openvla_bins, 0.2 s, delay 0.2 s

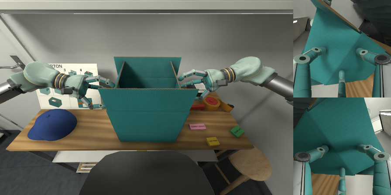R 163 -42 465, -92 27 28, -18 -94 29, 82, tips 0 -48 147, 45 26 147, -41 24 147. L -155 -13 436, 92 27 28, -19 94 -29, 83, tips 0 48 146, 45 -27 146, -41 -24 147. Base. Head 0 45. Camera 1376, 0 -71 -71

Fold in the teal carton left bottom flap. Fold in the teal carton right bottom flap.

127 134 134 127 137 119 129 128 133 127 125 127 127 134 125 126 129 134 134 128 120 137 125 128 128 128 126 129 128 128 128 128 128 128 128 128 128
